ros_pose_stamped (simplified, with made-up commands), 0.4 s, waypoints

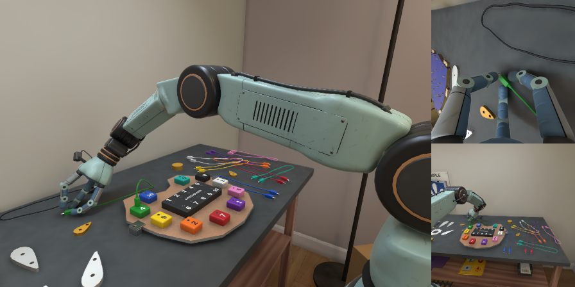R 694 97 780, 19 64 -74, -22 -71 -67, 21, tips 0 -19 147, 16 10 147, -16 9 146. Base. Camera 32 391 1143, 53 -80 -27, -83 -56 3
pose: {position: {x: 0.6940, y: 0.0965, z: 0.7800}, orientation: {x: -0.923, y: 0.137, z: -0.052, w: 0.355}}
gripper: {position: 0.0214}
thumb: {thumb_x: 0.0000, thumb_y: -0.0186, thumb_z: 0.1466}
index: {index_x: 0.0163, index_y: 0.0095, index_z: 0.1466}
middle: {middle_x: -0.0162, middle_y: 0.0094, middle_z: 0.1465}
base: {forward: 0.0000, left: 0.0000, turn_left: 0.000}

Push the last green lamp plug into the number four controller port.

pose: {position: {x: 0.6936, y: 0.0970, z: 0.7772}, orientation: {x: -0.923, y: 0.136, z: -0.052, w: 0.355}}
gripper: {position: 0.0148}
thumb: {thumb_x: 0.0000, thumb_y: -0.0136, thumb_z: 0.1466}
index: {index_x: 0.0121, index_y: 0.0070, index_z: 0.1465}
middle: {middle_x: -0.0122, middle_y: 0.0071, middle_z: 0.1464}
base: {forward: 0.0002, left: 0.0002, turn_left: 0.000}
